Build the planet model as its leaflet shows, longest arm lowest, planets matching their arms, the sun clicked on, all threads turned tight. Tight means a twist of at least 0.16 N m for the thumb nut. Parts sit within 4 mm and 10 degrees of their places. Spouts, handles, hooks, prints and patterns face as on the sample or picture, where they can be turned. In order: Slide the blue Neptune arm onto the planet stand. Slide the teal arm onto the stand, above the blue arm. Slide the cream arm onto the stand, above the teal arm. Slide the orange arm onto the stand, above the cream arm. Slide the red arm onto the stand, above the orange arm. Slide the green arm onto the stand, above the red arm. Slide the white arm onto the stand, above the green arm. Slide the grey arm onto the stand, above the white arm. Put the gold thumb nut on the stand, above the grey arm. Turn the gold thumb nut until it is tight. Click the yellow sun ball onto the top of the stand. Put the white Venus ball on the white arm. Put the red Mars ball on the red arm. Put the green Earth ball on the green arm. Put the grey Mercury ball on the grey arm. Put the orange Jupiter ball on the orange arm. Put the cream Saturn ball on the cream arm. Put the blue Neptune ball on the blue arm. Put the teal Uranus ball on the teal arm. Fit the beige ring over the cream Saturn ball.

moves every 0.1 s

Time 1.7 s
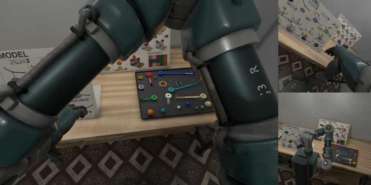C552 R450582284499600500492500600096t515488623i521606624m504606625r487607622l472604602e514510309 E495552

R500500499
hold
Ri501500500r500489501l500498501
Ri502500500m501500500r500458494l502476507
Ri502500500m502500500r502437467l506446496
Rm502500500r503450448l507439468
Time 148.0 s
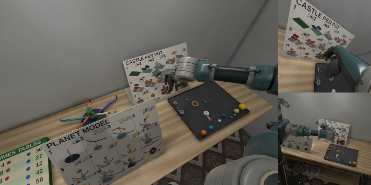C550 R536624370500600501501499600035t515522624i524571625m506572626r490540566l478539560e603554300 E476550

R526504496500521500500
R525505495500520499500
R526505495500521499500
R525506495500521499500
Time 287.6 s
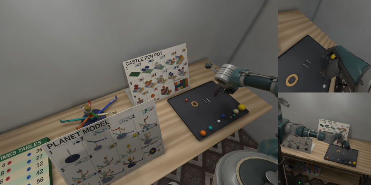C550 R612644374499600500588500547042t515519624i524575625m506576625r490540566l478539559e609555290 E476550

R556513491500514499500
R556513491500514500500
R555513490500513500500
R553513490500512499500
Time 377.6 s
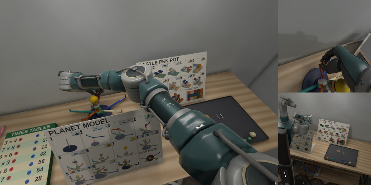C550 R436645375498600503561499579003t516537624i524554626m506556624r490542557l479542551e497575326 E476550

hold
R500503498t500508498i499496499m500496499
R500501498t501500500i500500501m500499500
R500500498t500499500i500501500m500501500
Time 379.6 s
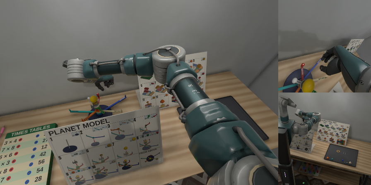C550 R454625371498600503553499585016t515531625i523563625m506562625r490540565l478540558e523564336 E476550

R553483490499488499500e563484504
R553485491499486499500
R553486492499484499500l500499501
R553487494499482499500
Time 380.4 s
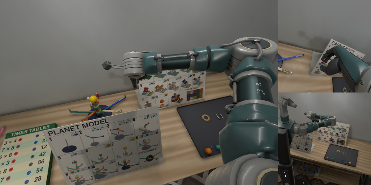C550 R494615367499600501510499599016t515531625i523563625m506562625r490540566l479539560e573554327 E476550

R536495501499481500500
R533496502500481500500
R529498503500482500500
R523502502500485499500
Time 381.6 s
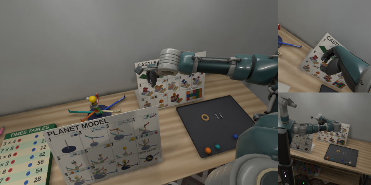C550 R512616369501600500475500597016t515531625i523563625m506562625r490540566l479539560e594554312 E476550

B483486459
B476481444
B471477432
B469475425
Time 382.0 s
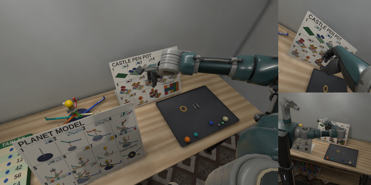C550 R513616368500600500475500597016t515531625i523563625m506562625r490540566l479539560e591554314 E476550

B468475423
B470476427
B473479434
B478482445
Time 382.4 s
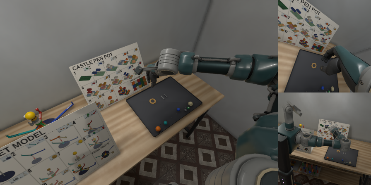C550 R511616369500600500475500597016t515531625i523563625m506562625r490540566l479539560e590554314 E476550

B483487459
B490492477
hold
hold
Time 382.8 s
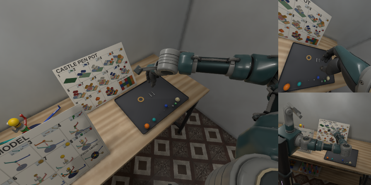C550 R511616369500600500475500597016t515531625i523563625m506562625r490540566l479539560e593554312 E476550

hold
hold
hold
hold
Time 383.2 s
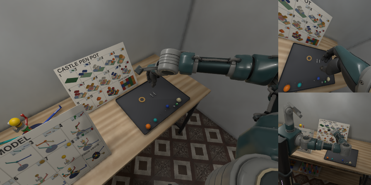C550 R512616369500600500475500597016t515531625i523563625m506562625r490540566l479539560e594554311 E476550

hold
hold
hold
R502503502500497500500
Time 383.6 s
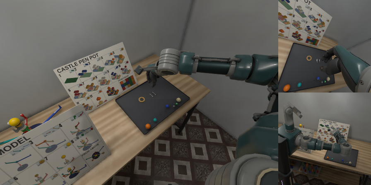C550 R512616369500600500475500597016t515531625i523563625m506562625r490540566l479539560e594554311 E476550

R506506505500493500500
R512512509500488500500
R515516512500484500500
R519519513500482500500
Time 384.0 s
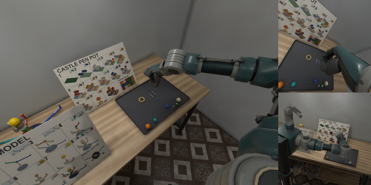C550 R517621373501600500458500591016t515531625i523563625m506562625r490540566l479539560e596555309 E476550

R520521513500481501500
R521522512500480501500
R523523511500480500500
R525524509500480500500
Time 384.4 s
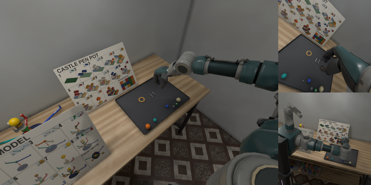C550 R526630379500600500435500576016t515531625i523563625m506562625r490540566l479539560e598556306 E476550

R527526507500481500500
R530529503501481501500
R533531500501481501500
R536534495500481500500
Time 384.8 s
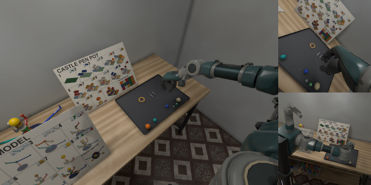C550 R538642381500600500418500558016t515531625i523563625m506562625r490540566l479539560e599559305 E476550

R537535491500482500500
R534534488500485500500
R530530487501489500500
R520524488501493500500
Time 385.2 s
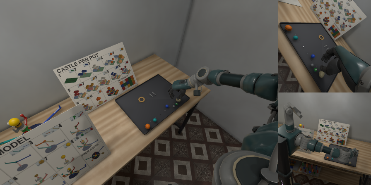C550 R552656376500600500409500542016t515531625i523563625m506562625r490540566l479539560e599564304 E476550

R512517491500496500500
R504509496
R501503498
hold
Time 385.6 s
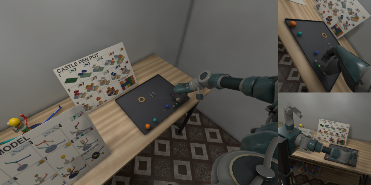C550 R554660375500600500408500540016t515531625i523563625m506562625r490540566l479539560e599565304 E476550

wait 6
R498498499
hold
hold
hold
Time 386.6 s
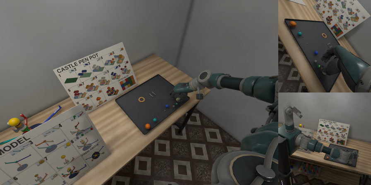C550 R554660375500600500408500540016t515531625i523563625m506562625r490540566l479539560e599565304 E476550

R501503499500502500500
R503506499500505500500
R503509499500506500500
R503510498501504500500
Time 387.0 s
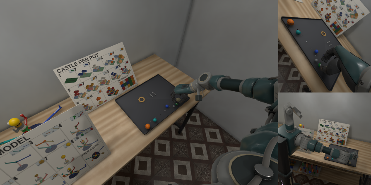C550 R555662375500600500411500545016t515531625i523563625m506562625r490540566l479539560e599566304 E476550

R501512498501502500500
R500513499e494506506
R499512499
R499509499
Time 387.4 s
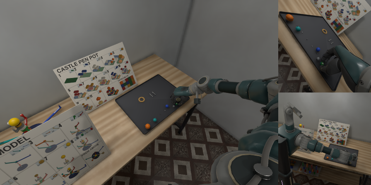C550 R555668375500600500411500546016t515531625i523563625m506562625r490540566l479539560e597568305 E476550

R500505498
hold
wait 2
Rt500506499i500496500m500496500
hold
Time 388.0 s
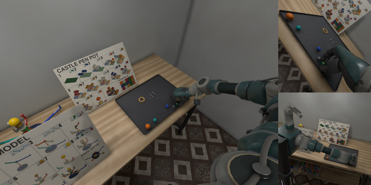C550 R555669375500600500411500546014t515533625i523562625m506561625r490540566l479539560e597569306 E476550

Rt500505500i500495500m500496500
R499499499t500499500m500501500
Rt500503499i500499499m500499499r500500499l500500499
Rt501504498r500500497l501500498
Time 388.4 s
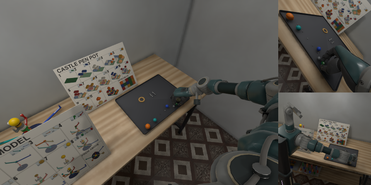C550 R555669375500600500411500546009t515535624i524558625m506560625r490540566l479539560e597569306 E476550

Rt501506498i500499499m500497499l501500497
Rt500504499r500500497
Ri500497500r500501498l500501498
Rm500498500
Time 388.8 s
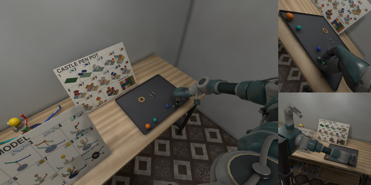C550 R555669375500600500411500546008t515536624i524559625m506559625r490540562l479539557e597569306 E476550

Rr500501499l500501499
R499498499
R498491499
R494483498500498500500
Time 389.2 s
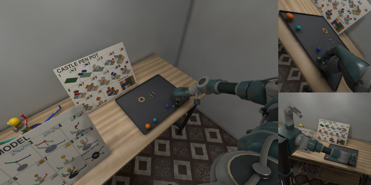C550 R555668375500600500411500546008t515536624i524558625m506559625r490541561l479540556e597568306 E476550

R485476498500493500500
R475473498500488500500
R465473498500484500500
R461475498500481500500
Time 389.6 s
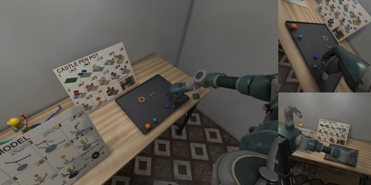C550 R546658375500600501405500533008t515536624i524558625m506559625r490541561l479540556e597565306 E476550

R459478498499480500500
R460481498499481500500e482499519
R463485498500483500500
R468489498500485500500
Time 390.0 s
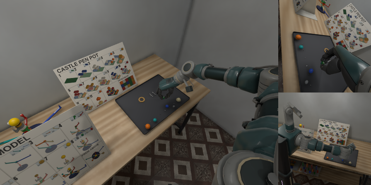C550 R531651375500600500400500507008t515536624i524558625m506559625r490541561l479540556e591565313 E476550

R477495497500489500500
R486499498500493500500
R494501498
hold
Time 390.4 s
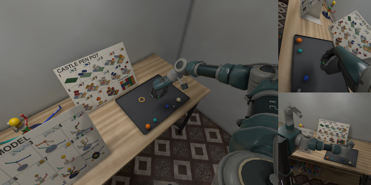C550 R524650374500600500400500496008t515536624i524558625m506559625r490541561l479540556e587566316 E476550

hold
R500499499
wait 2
B500501500
B501507500
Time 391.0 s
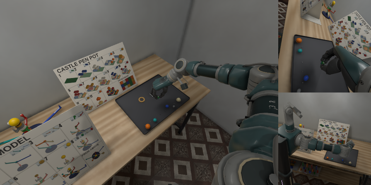C550 R524650374500600500400500496008t515536624i524558625m506559625r490541561l479540556e587566316 E476550

B502518500
B504532500
B505544500
B506555500
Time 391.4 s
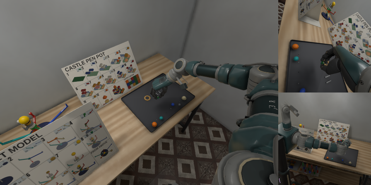C550 R523650374500600500400500496008t515536624i524558625m506559625r490541561l479540556e589566317 E476550

B507563500
B508568499
B508569499
B508567499
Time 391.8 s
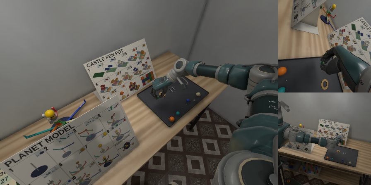C550 R524650374500600500400500496008t515536624i524558625m506559625r490541561l479540556e591566317 E476550

B507564500
Rt501504499i499498499m500497498r499500499l500500499 B507557500
B506549500
B505537499
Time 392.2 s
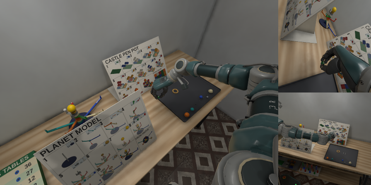C550 R525650375500600500400500496008t516536624i524558625m506558624r490541560l478540555e590566317 E476550

B503525499
hold
hold
hold
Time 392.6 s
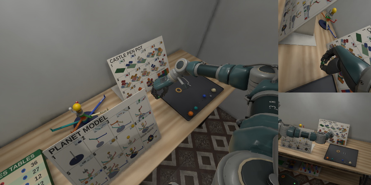C550 R525650375500600500400500496008t516536624i524558625m506558624r490541560l478540555e588566316 E476550

hold
Rt500504499m500499500
hold
hold
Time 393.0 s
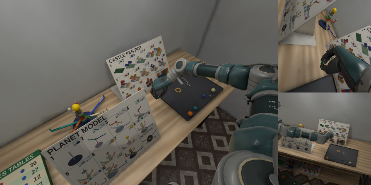C550 R524650374500600500400500496008t516536624i524558625m506558625r490541560l478540555e587566316 E476550

hold
hold
R497492498500499500500
R491485498500497500500
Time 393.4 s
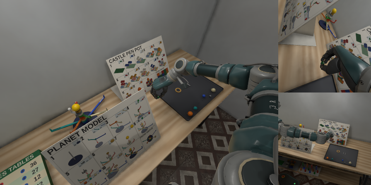C550 R524648374500600500400500495008t516536624i524558625m506559625r490541560l478540555e587566316 E476550

R479480498500492500500
R467482497500487500500
R457484496500483500500
R452487494500481500500e468502521
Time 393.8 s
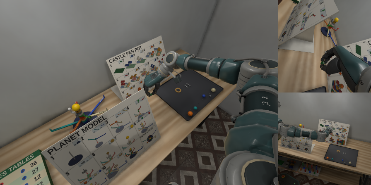C550 R510642373500600500403500477008t516536624i524558625m506559625r490541560l478540555e582565321 E476550

R450488492500480500500e464500522
R451489491500480500500e462500521
R453491490500479500500e460503519
R454492489500479500500e458503517
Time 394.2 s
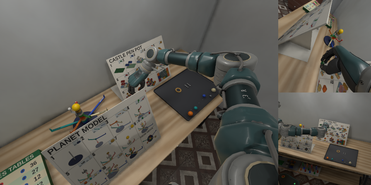C550 R492638370500600500413500450008t516536624i524558625m506559625r490541560l478540555e567565329 E476550

R454493488500480500500e458503514
R455493486500480500500e456503513
R456494484500480500500t499504499i500499500e456504510
R458494484500479501500e455501508
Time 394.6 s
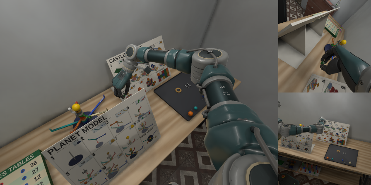C550 R474635365500600500430500428008t515536624i524559625m506559625r490541560l478540555e551566334 E476550

R459495482500479501500
R460495481500479500500
R460495479500480500500
R461496479500480500500
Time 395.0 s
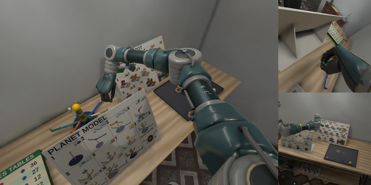C550 R458634357500600500454500411008t515536624i524559626m506559625r490541560l478540555e533567336 E476550

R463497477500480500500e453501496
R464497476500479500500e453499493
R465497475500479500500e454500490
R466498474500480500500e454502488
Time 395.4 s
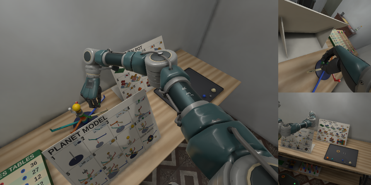C550 R444633348500600500481500402008t515536624i524559626m506559625r490541560l478540555e515567334 E476550

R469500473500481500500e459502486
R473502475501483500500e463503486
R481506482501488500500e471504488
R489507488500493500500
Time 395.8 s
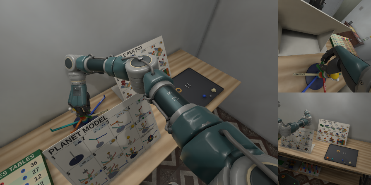C550 R435635340500600500501500400007t515536624i524559626m506559625r490541560l478540555e501568329 E476550

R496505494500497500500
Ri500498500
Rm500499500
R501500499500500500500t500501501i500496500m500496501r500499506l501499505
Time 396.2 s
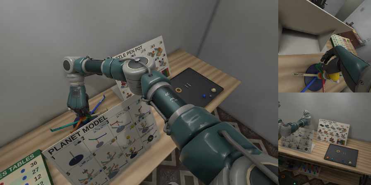C550 R434635339500600500503500400002t515539623i524556625m506557625r490541561l478540555e499568328 E476550

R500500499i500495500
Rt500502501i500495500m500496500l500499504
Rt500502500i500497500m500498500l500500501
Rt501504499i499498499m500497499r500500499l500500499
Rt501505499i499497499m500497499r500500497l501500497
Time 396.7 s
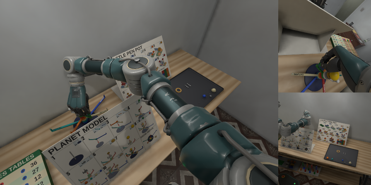C550 R434635339500600500503500400000t515541624i524551626m506552625r490540566l479539560e499569328 E476550

hold
Ri500498499
R501499500t500500499i500501500m500501500
R502499502t500493500i501508501m500507500r500500502l500500501
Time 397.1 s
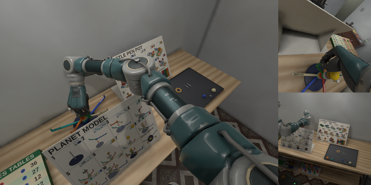C550 R434635340500600500503500400000t515542624i524552625m507552625r490540563l479539557e499569328 E476550

Rt500489500i501512501m500511500l500500502
Ri500510499m500510500
Rt500494500i499505499r500501501
Rl500500501
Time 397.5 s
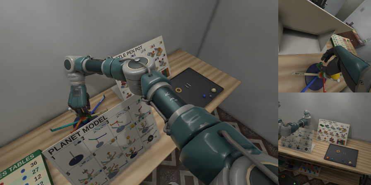C550 R434635340500600500503500400017t515531624i524563625m507563625r490540566l479539559e499569328 E476550

Rr500500501
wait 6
R501500498
hold
hold
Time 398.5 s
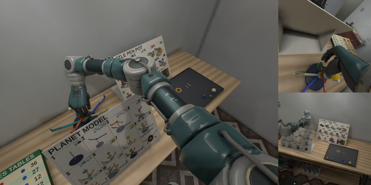C550 R435635340500600500503500400017t515531624i523563625m507563625r490540566l478539560e499569328 E476550

R500499498
R500500498
R500503498
R500508499
R500510499
R500510498
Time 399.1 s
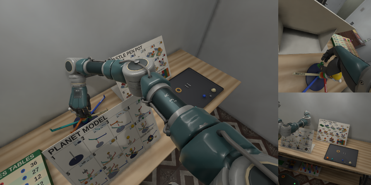C550 R435638340500600500503500400017t515531624i523563625m507563625r490540566l478539560e499570327 E476550

R500506498
hold
hold
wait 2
R499499498t500505500i500496500m500495500
